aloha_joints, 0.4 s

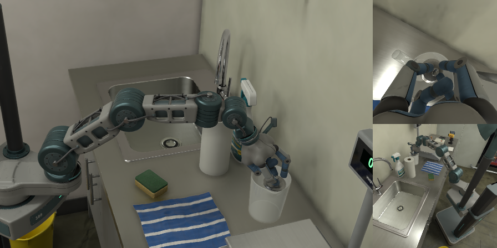R joints -30 8 43 50 -2 53 90, 790 329 1057, 50 22 -84, 41 -91 0, 17, tips 0 -17 158, 27 0 158, 0 19 160, 24 0 99. Torso joints 580. Camera 1039 -886 2095, -33 74 -58, 89 44 5
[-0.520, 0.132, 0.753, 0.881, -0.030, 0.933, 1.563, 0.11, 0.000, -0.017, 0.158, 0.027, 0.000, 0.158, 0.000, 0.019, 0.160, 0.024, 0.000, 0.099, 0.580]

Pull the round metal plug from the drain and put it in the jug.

[-0.542, 0.168, 0.548, 1.012, -0.047, 1.007, 1.568, 0.34, 0.000, -0.038, 0.157, 0.044, 0.000, 0.158, 0.000, 0.040, 0.158, -0.003, 0.000, 0.135, 0.580]
